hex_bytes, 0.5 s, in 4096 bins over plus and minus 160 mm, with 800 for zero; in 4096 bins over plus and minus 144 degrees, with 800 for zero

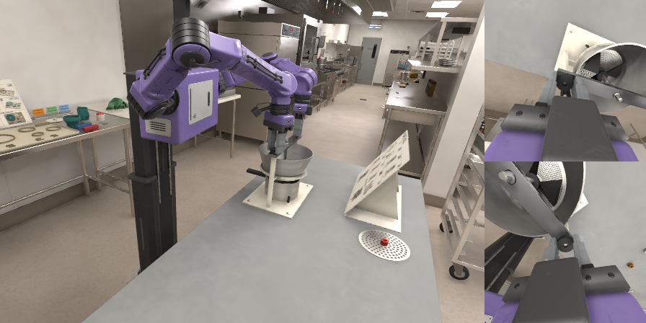R 134 325 914, 0 100 0, 59 0 -81, 31. L 252 324 1134, 0 100 0, -33 0 -94, 34. Base. Camera 567, 2 38 92, 100 -6 0

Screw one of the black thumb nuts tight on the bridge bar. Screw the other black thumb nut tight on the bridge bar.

7FE7FE7FF80080347482A7F780680D7FF7FE4748F1800800800
